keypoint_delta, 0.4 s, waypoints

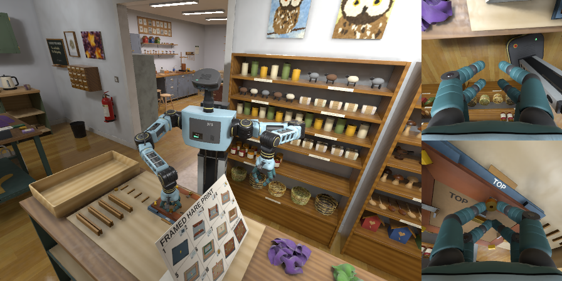R -169 723 753, -1 98 21, -100 0 -4, 14, tips 18 -16 130, 19 15 130, -19 5 130, -19 -5 130. L 275 575 793, 0 100 0, -82 0 58, 21, tips 18 19 131, 19 -19 131, -19 -19 131, -19 19 131. Base. Camera 787, 2 42 91, 100 -4 0

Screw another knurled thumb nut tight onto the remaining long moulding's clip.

R493500504523499455572500493t500512495i500479490m500480488r500521488 L500500500504500497497500503t500500500i500500500m500500500r500500500 B500500500
